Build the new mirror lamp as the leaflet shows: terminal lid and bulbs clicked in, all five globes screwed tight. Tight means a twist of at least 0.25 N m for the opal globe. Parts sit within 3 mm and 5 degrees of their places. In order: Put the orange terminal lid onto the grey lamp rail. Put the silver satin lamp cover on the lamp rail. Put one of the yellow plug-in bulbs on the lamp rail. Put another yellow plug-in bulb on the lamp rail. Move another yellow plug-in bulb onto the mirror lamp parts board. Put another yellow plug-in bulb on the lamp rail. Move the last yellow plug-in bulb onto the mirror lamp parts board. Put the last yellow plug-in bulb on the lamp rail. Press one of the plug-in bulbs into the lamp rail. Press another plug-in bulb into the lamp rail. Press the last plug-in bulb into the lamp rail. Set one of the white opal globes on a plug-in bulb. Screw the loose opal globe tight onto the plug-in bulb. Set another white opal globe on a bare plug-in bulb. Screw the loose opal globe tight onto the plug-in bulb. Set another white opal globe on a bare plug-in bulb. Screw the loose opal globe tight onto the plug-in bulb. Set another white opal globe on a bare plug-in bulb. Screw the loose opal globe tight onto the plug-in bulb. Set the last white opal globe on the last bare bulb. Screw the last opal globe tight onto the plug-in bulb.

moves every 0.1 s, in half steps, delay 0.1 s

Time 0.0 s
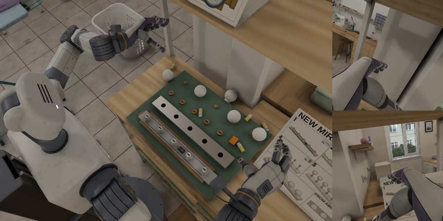C558 R544664320510552585589457516096t515488623i521606624m504606625r487607622l472604602e494726249 L480652429589545496486521403096t515512623i521394624m504394625r487393622l472396602e383675459

hold
R498514508496496495500 L492514505505504503500
R494536517487488487500 L483536513514510508500
R487560529477480479500 L469560524521516515500
R482580541472474473500 L457578532528520519500
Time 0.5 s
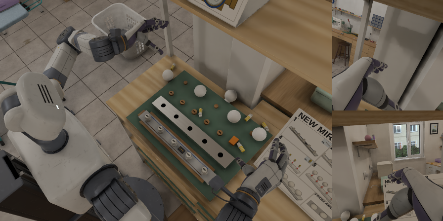C558 R544669322509557582585453523096t515488623i521606624m504606625r487607622l472604602e493727249 L478657430587549495480527406096t515512623i521394624m504394625r487393622l472396602e378677460

R481592547469470470500 L451590534533524522500e366518494
R480596549469468467500 L451594534535526523500
R478598548467466466500 L451594534535526523500
R479596546466468468500 L453594532535526523500
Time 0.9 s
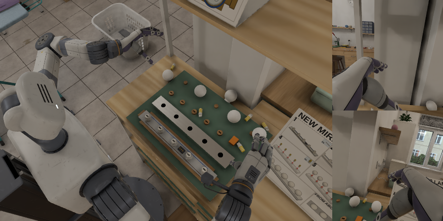C558 R539689331507573568565445552096t515488623i521606624m504606625r487607622l472604602e486733249 L468677438577563495459543420096t515512623i521394624m504394625r487393622l472396602e353682458

R481596547466470468500 L453596535536524522500
R481594547468470469500 L453596535533524522500
R483578539473474472500 L451596534533526522500
R487560529477480479500 L451596534535526523500
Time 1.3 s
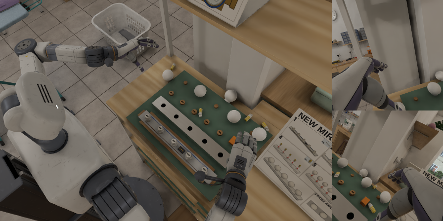C558 R535710341512585551538448577096t515488623i521606624m504606625r487607622l472604602e483733247 L457698445565576500438553442096t515512623i521394624m504394625r487393622l472396602e332681451

R491534515488488488500 L454592530535524523500
R496516507 L455592531533524522500
L460580527528520519500
R500500500500500500500 L470560519521516515500
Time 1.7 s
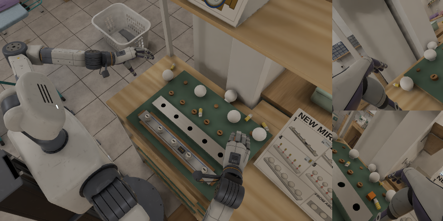C558 R534717343515588546528452583096t515488623i521606624m504606625r487607622l472604602e483733247 L447717452553585509421553468096t515512623i521394624m504394625r487393622l472396602e321678446

L484536511514510508500
hold
L497502501
hold
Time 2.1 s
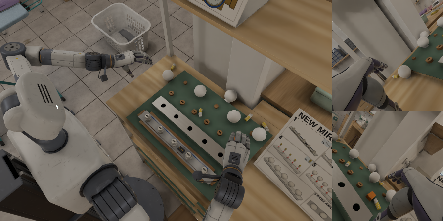C558 R534716343515588546528452583096t515488623i521606624m504606625r487607622l472604602e483733247 L444724454549586513417551477096t515512623i521394624m504394625r487393622l472396602e319677444

hold
R500496500 L502496501
R500488500e501492505 L502488501e502488501
R500478500e500480504 L500478500e502474501
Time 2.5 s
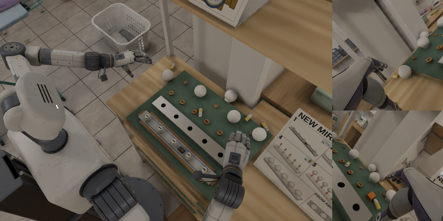C558 R534716343515588546528452583096t515488623i521606624m504606625r487607622l472604602e483733247 L444723454549586513417551477096t515512623i521394624m504394625r487393622l472396602e319677444

R500468500e499466502 L500468500e502464501
R500458500e503458499 L500458500e500460500
R500450500e507454500 L500448500e498456499
R500450500e506456501 L500450500e498458499
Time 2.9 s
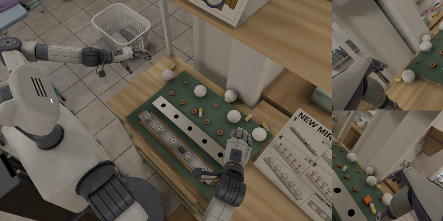C558 R534708343515588546528452583096t515488623i521606624m504606625r487607622l472604602e483726247 L444715454549586514417551477096t515512623i521394624m504394625r487393622l472396602e319670444

R500456500e502458501 L501456498e500460500
R500458500e500458500 L501460498e500458500
R500460500e500458500 L500458500e500458500
R500460500e500460500 L500460500e500460500
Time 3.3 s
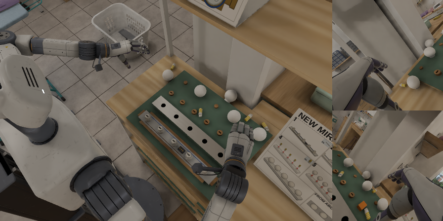C558 R534698343515588546528452583096t515488623i521606624m504606625r487607622l472604602e484717247 L444706454549586513417551477096t515512623i521394624m504394625r487393622l472396602e319661444

R500462500e499460502 L500462500e500460500
R500460500e500460500 L500462500e500460500
R500460500e500460500 L500460500e500460500
R500462500e500460500 L500462500e500460500
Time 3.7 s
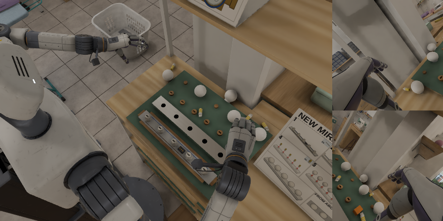C558 R534690343515588546528452583096t515488623i521606624m504606625r487607622l472604602e484709247 L444697454549586513417551477096t515512623i521394624m504394625r487393622l472396602e319653444

R500460500e500460500 L500460500e500460500
R500462500e499460502 L500460500e500460500
R500460500e499460502 L500460500e500460500
R500458500e500458500 L500458500e500458500
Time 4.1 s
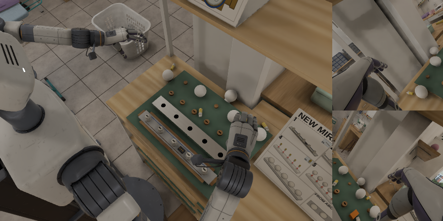C558 R534681343515588546528452583096t515488623i521606624m504606625r487607622l472604602e484700247 L444689454549586513417551477096t515512623i521394624m504394625r487393622l472396602e319644444

R500458500e500458500 L500460500e500458500
R500458500e500458500 L500458500e500458500
R500460500e500458500 L500458500e500458500
R500460500e500458500 L500458500e500458500
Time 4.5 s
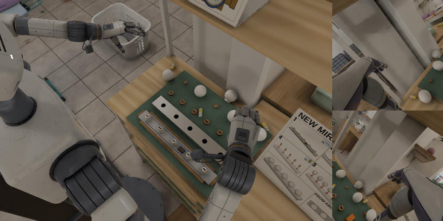C558 R534672343515588546528452583096t515488623i521606624m504606625r487607622l472604602e484691247 L444680454549586513417551477096t515512623i521394624m504394625r487393622l472396602e319635444

R500464500e497460501 L500464500e500460500
R500472500e492464502 L500472500e502462501
R500482500e493476500 L500482500e502474501
Re497490501 L500492500
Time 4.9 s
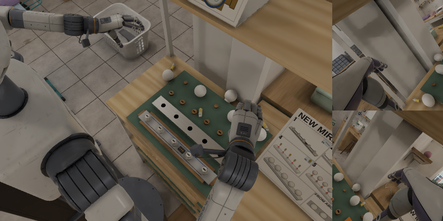C558 R534665343515588546528452583096t515488623i521606624m504606625r487607622l472604602e483683247 L444673454549586513417551477096t515512623i521394624m504394625r487393622l472396602e319627444

R500498500
hold
hold
hold
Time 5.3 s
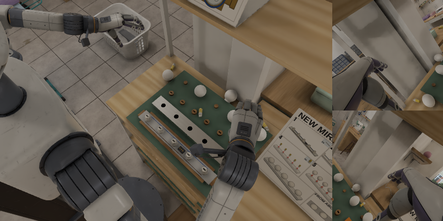C558 R534665343515588546528452583096t515488623i521606624m504606625r487607622l472604602e483682247 L444673454549586513417551477096t515512623i521394624m504394625r487393622l472396602e319625445

B500498500
B500489500
B500474499
B500460499
B500452498
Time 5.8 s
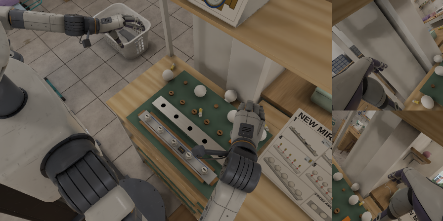C558 R536664341516588545528452583096t515488623i521606624m504606625r487607622l472604602e486682243 L446673452549586513417551477096t515512623i521394624m504394625r487393622l472396602e323625441

B500451498
B500457499
L494502506 B500471500
R489496510498500499500
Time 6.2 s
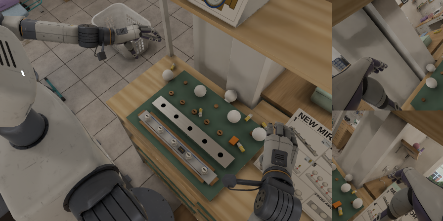C558 R552665322515588546529452583096t515488623i521606624m504606625r487607622l472604602e500682227 L463672434549586514417550477096t515512623i521394624m504394625r487393622l472396602e337625426

hold
hold
hold
hold
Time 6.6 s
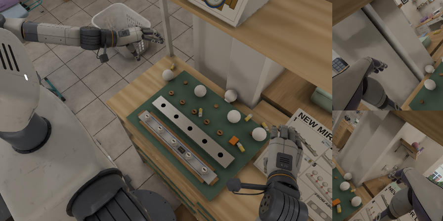C558 R552665322516588545528452583096t515488623i521606624m504606625r487607622l472604602e501682225 L463673434549586513417551477096t515512623i521394624m504394625r487393622l472396602e339625424

hold
hold
hold
R497498505
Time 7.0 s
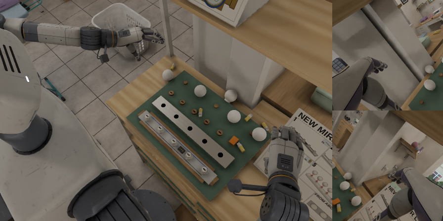C558 R553665321515588545528452583096t515488623i521606624m504606625r487607622l472604602e501682225 L464672432549586513417551477096t515512623i521394624m504394625r487393622l472396602e339625424

hold
hold
E507507
E525525
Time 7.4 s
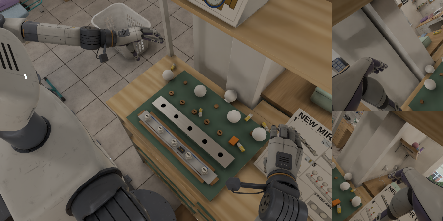C558 R553665322516588545528452583096t515488623i521606624m504606625r487607622l472604602e501682226 L463673433549586513417551477096t515512623i521394624m504394625r487393622l472396602e339625424

E543542
E546546
E532532
hold
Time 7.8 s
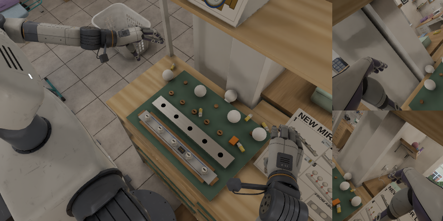C558 R553665322516588545528452583096t515488623i521606624m504606625r487607622l472604602e501682225 L463673433549586513417551477096t515512623i521394624m504394625r487393622l472396602e339625424

hold
hold
hold
hold
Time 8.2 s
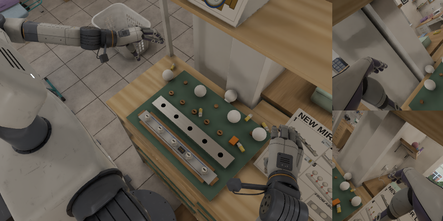C558 R553665321515588545528452583096t515488623i521606624m504606625r487607622l472604602e501682225 L463673433549586513417551477096t515512623i521394624m504394625r487393622l472396602e339625424

hold
hold
Ri499500500m500490500r500497501
Ri497500500m500466493r500476499l501488505
Ri495500500m501445471r501442481l504457504
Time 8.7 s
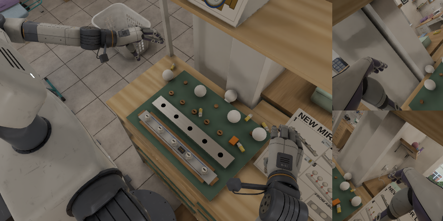C558 R553665322515588545528452583096t515488623i521606624m504604625r487606622l472604602e501682225 L463673433549586513417551477096t515512623i521394624m504394625r487393622l472396602e339625424

Ri495500500m502450457r502440455l507437481
Rm502472461r503461449l506449456
Rm501492479r502489464l503477458
Rm501497492l500498475
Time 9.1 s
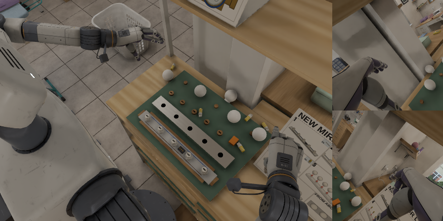C558 R553665322516588545528452583072t515488623i516605624m506545585r489541582l478541586e501682225 L463673433549586513417551477096t515512623i521394624m504394625r487393622l472396602e339625424

Rm500500495r500500495l500501494
Rm500500496l501500498
Rl501500498
hold
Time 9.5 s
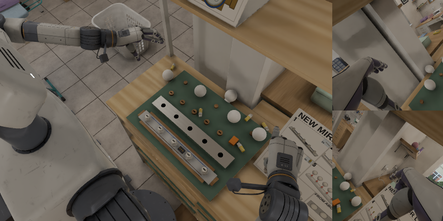C558 R553665322515588545528452583072t515488623i515605624m506544575r490540567l479538562e501682225 L463673433549586513417551477096t515512623i521394624m504394625r487393622l472396602e339625424

hold
R499504501t500501501i500498501l500501499
R498522511497508506500t500512502i500483502
R498544523495518512500t500512501
R498564536492526515500t500513501i500487500
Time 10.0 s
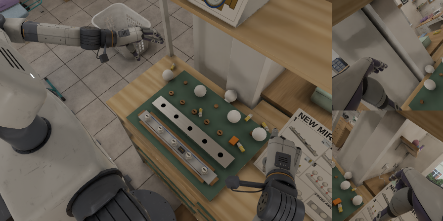C558 R553668323515589544533454583062t515493624i515595626m506543574r490540566l479539560e501682226 L463672433549586513417551477096t515512623i521394624m504394625r487393622l472396602e339625424

R495582544491532519500t500508500i500491499
R494590548488536522500i500489500e473550562
R494592548488538522500t500503498i500488500
R495594550488538522500t500508499i500488500
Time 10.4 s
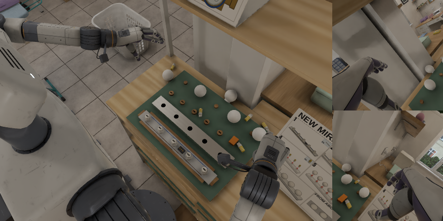C558 R552686332510593534558466575043t515504625i515581625m506543574r490540566l479539560e497690235 L463672433549586513417551477096t515512623i521394624m504394625r487393622l472396602e339625424

R495594550488538522500t500511500i500488500
R495594550488538522500t500512500i500495500
R495592547488538522500t500511500i500495500
R495590547490536520500t500510500
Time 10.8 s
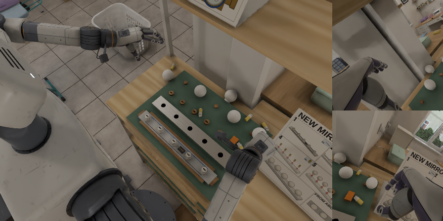C558 R551706342502597525580484557026t515516624i515569626m506543574r490540566l479539560e490699251 L463673433549586513417551477096t515512623i521394624m504394625r487393622l472396602e339625424

R495586544491534519500i500499500
R496568534492526515500t501512498i502485496m500500499r500501498l500500499e488508549
R498546523493518510500t500503500i500499500m500501500r500501500e508500524
R502524510496510504500t501514496i502486496m500500499r500500499e512498508
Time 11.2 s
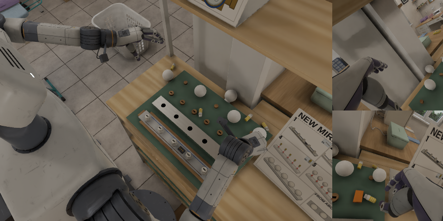C558 R549722350494598519592498539010t516527624i516561624m506543574r490540566l479539559e484703266 L463673433549586513417551477096t515512623i521394624m504394625r487393622l472396602e339625424

R500508503499504501500t503528489i504477489m500500497r500500497l500500497e506498503
Rt499498501i499506501m500500501r500500501l500500501
Rm500500501r500500501
R500504500l500500502
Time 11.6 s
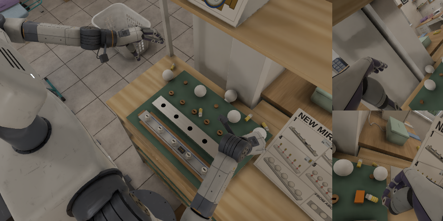C558 R549724351493598518593500536000t516537622i517555622m506544573r490540565l478539559e486703267 L463672433549586513417551477096t515512623i521394624m504394625r487393622l472396602e339625424

R499522507500496500500
R496542513500492500500
R495554514
R495554512500496500500
